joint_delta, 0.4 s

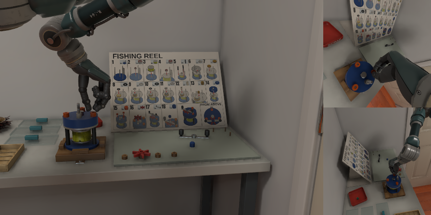R joints 109 52 -126 117 -116 85 -49, 491 -249 141, -2 9 -100, 45 -89 -9, 5, tips 15 36 125, 21 57 125, 4 56 125, -10 40 66, -22 39 59. Torso joints 773. Base. Camera -369 -321 361, 96 -14 -26, -14 -99 1

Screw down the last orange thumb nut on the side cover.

R463492535478511531532499t500499500i500500500m500501500r500500500l500500500 T498 B500500500
